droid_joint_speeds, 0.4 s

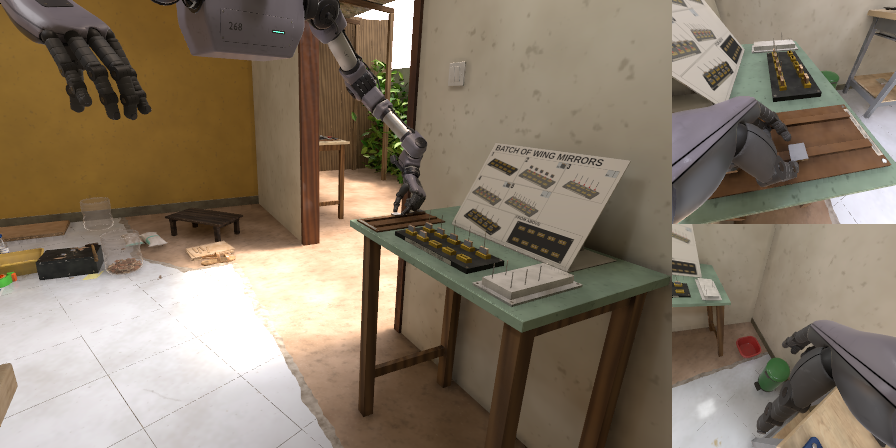R joints -24 96 92 -51 37 142, 454 -448 374, -8 16 -98, 93 37 -1, 96, tips 15 -12 123, 26 105 124, 5 106 125, -16 106 122, -40 102 103. L joints -32 51 74 121 -44 -56, 187 470 14, -14 -51 -85, -99 13 9, 18, tips 15 -23 124, 22 -69 125, 5 -44 74, -11 -40 66, -27 -38 59. Torso joints 630. Base. Camera 1041 -566 384, -72 62 -30, 65 76 1

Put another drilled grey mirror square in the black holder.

[0.01, -0.01, 0.00, -0.01, 0.01, 0.00, 0.00, 0.000, 0.000, 0.000, 0.000, 0.000, 0.000, 0.000, 0.000, 0.000, 0.000, 0.000, 0.000, 0.000, 0.000, 0.000, 0.03, -0.06, -0.03, -0.06, -0.01, -0.01, 0.88, -0.001, 0.003, 0.002, -0.001, 0.006, 0.002, 0.000, 0.000, 0.003, 0.000, 0.000, 0.005, 0.000, 0.001, 0.003, 0.000, 0.000, 0.000, 0.000]
